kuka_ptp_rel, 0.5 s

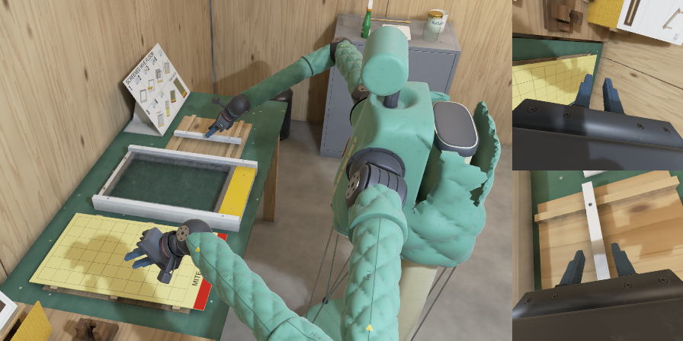R joints 65 78 -88 115 -143 43 61, 738 -499 59, 67 -1 -74, -1 -100 0, 46. L joints 20 93 -23 134 43 -50 -28, 662 469 306, 82 0 -58, 58 0 82, 20. Torso joints 713. Base. Camera 217 1207 1244, 14 -77 -62, -98 -19 2

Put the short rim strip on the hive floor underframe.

R: PTP_REL {A1 -0.56, A2 -1.31, A3 -0.68, A4 -1.86, A5 -1.25, A6 -1.09, A7 0.82}
L: PTP_REL {A1 0.03, A2 0.16, A3 0.01, A4 0.07, A5 0.05, A6 0.06, A7 0.10}
